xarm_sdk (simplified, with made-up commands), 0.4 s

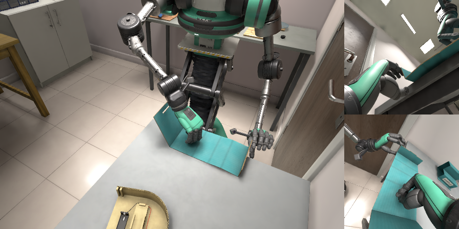R 516 108 816, -4 -5 -100, 25 97 -6, 0, tips 12 43 122, 23 47 125, 4 53 124, -13 51 122, -27 53 109. L 489 334 811, 100 1 5, 5 1 -100, 35, tips 15 -22 124, 21 -71 125, 4 -72 125, -13 -72 122, -28 -74 109. Base. Camera 1034 248 1405, -68 -29 -67, -40 92 1
right.set_servo_cartesian([516.1, 107.7, 816.2, -176.8, -1.5, 165.2])
right.set_gripper_position(0)
right.move_thumb(11.9, 42.7, 122.0)
right.move_index(23.0, 46.7, 124.5)
right.move_middle(4.5, 53.1, 124.0)
right.move_ring(-12.5, 50.7, 121.7)
right.move_little(-27.4, 52.9, 109.1)
left.set_servo_cartesian([488.6, 333.9, 810.7, -87.2, 0.7, -89.2])
left.set_gripper_position(308)
left.move_thumb(14.8, -21.8, 124.5)
left.move_index(21.1, -71.4, 125.4)
left.move_middle(3.7, -71.7, 125.5)
left.move_ring(-12.6, -72.4, 121.7)
left.move_little(-27.8, -74.4, 109.5)
base.move(0.0, 0.0, 0.0)

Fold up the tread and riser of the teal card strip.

right.set_servo_cartesian([515.1, 106.2, 809.6, -176.4, -1.7, 165.2])
right.set_gripper_position(3)
right.move_thumb(13.2, 44.2, 122.4)
right.move_index(24.8, 50.8, 125.6)
right.move_middle(4.5, 52.9, 125.1)
right.move_ring(-12.5, 50.8, 121.7)
right.move_little(-27.3, 53.0, 109.1)
left.set_servo_cartesian([487.6, 310.8, 812.5, -87.2, 0.7, -89.3])
left.set_gripper_position(312)
left.move_thumb(14.5, -22.0, 124.8)
left.move_index(21.2, -71.4, 125.5)
left.move_middle(4.5, -71.5, 125.5)
left.move_ring(-12.7, -71.7, 121.5)
left.move_little(-27.9, -74.3, 109.5)
